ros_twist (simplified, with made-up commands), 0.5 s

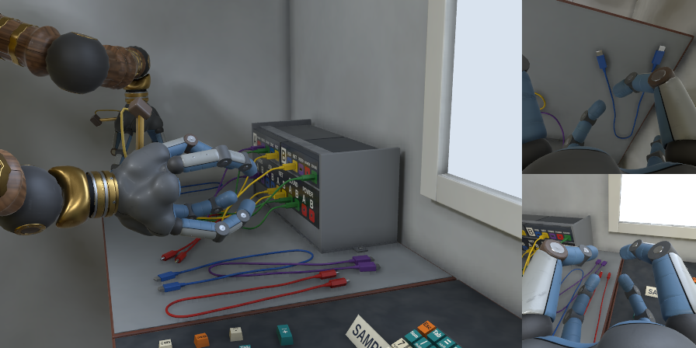R 640 -303 1011, 96 25 -9, 12 -70 -71, 55, tips 0 -37 179, 37 0 179, 0 37 178, -37 0 179. L 557 401 888, 0 0 -100, -85 53 0, 23, tips 0 22 163, 146 0 158, 0 -21 162, -145 0 159. Base. Camera 460 -1056 1209, 27 93 -23, 96 -29 -3

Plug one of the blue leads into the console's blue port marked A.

right_twist: {linear: {x: 0.000, y: 0.000, z: 0.000}, angular: {x: 0.00, y: 0.00, z: 0.00}}
right_gripper: {position: 0.055}
right_thumb: {thumb_x: 0.000, thumb_y: 0.000, thumb_z: 0.000}
right_index: {index_x: 0.000, index_y: 0.000, index_z: 0.000}
right_middle: {middle_x: 0.000, middle_y: 0.000, middle_z: 0.000}
right_ring: {ring_x: 0.000, ring_y: 0.000, ring_z: 0.000}
left_twist: {linear: {x: -0.029, y: -0.024, z: -0.064}, angular: {x: 0.00, y: -0.01, z: -0.50}}
left_gripper: {position: 0.024}
left_thumb: {thumb_x: 0.000, thumb_y: 0.000, thumb_z: 0.000}
left_index: {index_x: 0.000, index_y: 0.000, index_z: 0.000}
left_middle: {middle_x: 0.000, middle_y: 0.000, middle_z: 0.000}
left_ring: {ring_x: 0.000, ring_y: 0.000, ring_z: 0.000}
cmd_vel: {linear: {x: 0.000, y: 0.000}, angular: {z: 0.000}}
